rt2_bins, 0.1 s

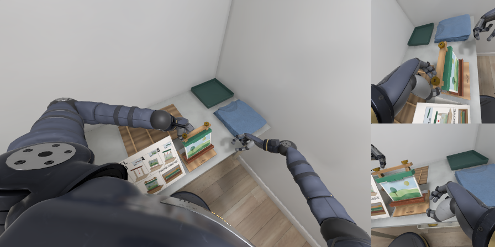R 498 -123 945, -44 62 -65, 82 58 0, 25, tips 16 27 124, 23 68 126, 7 67 125, -10 40 66, -22 39 60. L 403 150 1040, -12 -18 -98, -99 4 11, 37, tips 15 -21 124, 24 -73 125, 6 -72 125, -10 -40 62, -21 -39 58. Base. Head 22 55. Camera 116 28 1586, 53 22 -82, 38 -93 0

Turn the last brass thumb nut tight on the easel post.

0 128 128 128 128 128 128 188 128 128 128 128 128 128 128 128 128 128 128 128 128 128 128 128 128 128 133 133 161 171 128 126 128 128 129 128 128 129 128 128 128 129 128 128 129 128 128 128 128 128
